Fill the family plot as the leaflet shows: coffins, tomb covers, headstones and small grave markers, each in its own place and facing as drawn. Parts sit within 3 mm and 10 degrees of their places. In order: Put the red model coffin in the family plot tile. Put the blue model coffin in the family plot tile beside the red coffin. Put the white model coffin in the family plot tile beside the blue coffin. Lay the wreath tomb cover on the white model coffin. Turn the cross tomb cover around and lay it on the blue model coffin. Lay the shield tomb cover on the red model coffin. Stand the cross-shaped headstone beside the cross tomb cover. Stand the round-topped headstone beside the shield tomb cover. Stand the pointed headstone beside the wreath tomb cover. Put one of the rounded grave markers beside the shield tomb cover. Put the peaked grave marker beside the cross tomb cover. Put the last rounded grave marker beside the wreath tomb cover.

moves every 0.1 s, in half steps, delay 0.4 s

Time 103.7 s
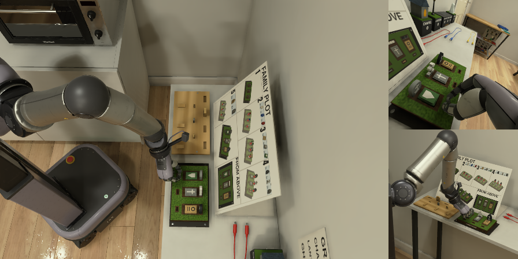C564 R484756330543590509484517403003t513528604i514548605m506538553r492536547e440645337

R494502501486496478500
R493502504486496476500
R491504505485496474500
R491504505485496474500
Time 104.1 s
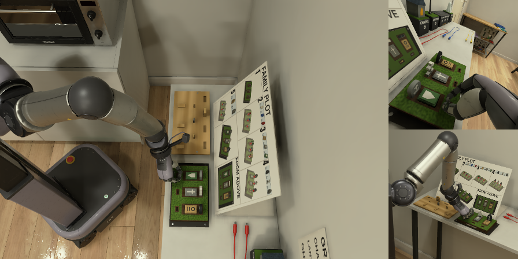C564 R484757330545589507482516403003t513528604i514548605m506538553r492536547e441647338

R489504505485498474500
R492504506485498474500
R492504506484498472500
R492504506485498474500t502511496i501491497
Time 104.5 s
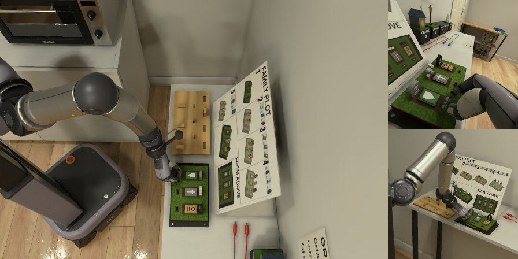C564 R483757330555583501485511402003t513527604i514548605m506538553r492536547e443649341

R494504505490500480500
hold
R496500502497500495500
hold
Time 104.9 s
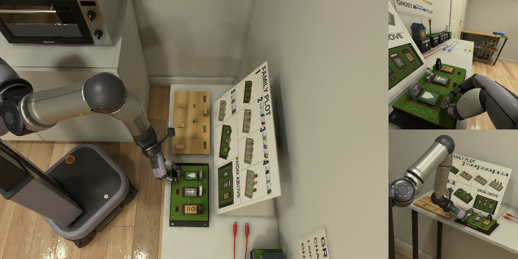C564 R483758331566575495487504401003t513527604i514548605m506538553r492536547e446653345

hold
hold
R498500501499500498500t500507498i501492497
Rt500502499i500497499
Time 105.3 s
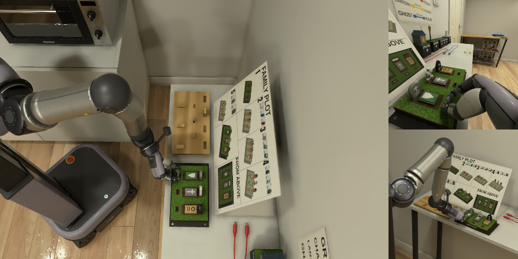C564 R482758331571570492488501401002t513528604i513549605m506538553r492536547e448657347

R498500501500500496500t500499500i500501500
Rt500498500i500502500
Rt500497500i499503500
R498496501500500500500t500496500i499504500
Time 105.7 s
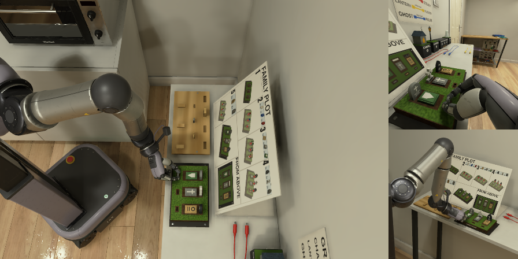C564 R482758331571570492488501401003t513528604i513549605m506538553r492536547e449657347

R490490503499500503500t500497500i499505500m500500501r500500501
R483480506500500504500t500499500i500504500m500499504r500499504
R475468522501498511500m500499503r500498505
R477462543501496515500t500499501m500499506r500498506
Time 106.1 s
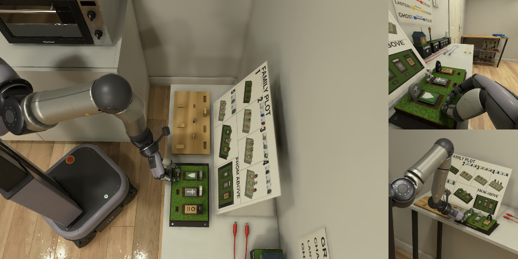C564 R482758331572568492488501401007t513525604i513552605m506538553r492536547e449658347

R492464578502494521500m500500504
R512474608501492524500r500500503
R528484631499492521500m500500502
R537494640499492512500
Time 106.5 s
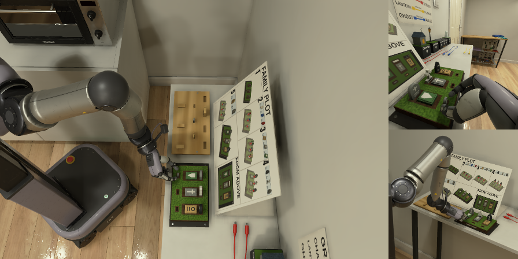C564 R480756333570571493488501401011t513523604i513556605m506537556r492534551e448655347

R542504636500492500500m500500502r500500501
R542512622500492491500
R540520592501492488500m499500502
R535526561499494489500
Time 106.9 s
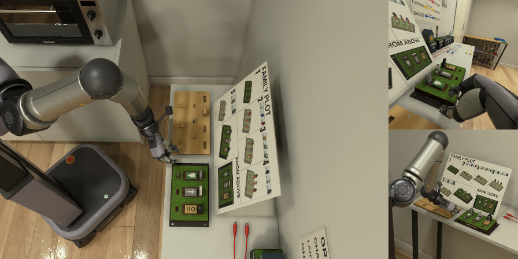C564 R482752348562578495492500400012t513522605i513556605m506536560r492534555e445650352

R525522532500496491500
hold
hold
hold
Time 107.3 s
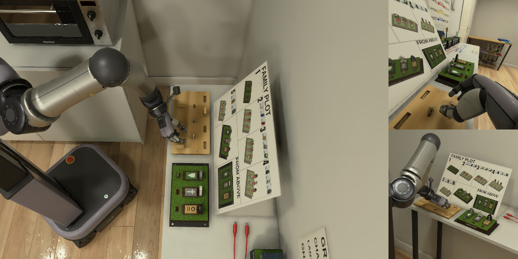C564 R488754366565576497496500400012t513522605i513556605m505536562r492534556e446655363

hold
R507508501501498497500
R515516499
R520522499500498496500
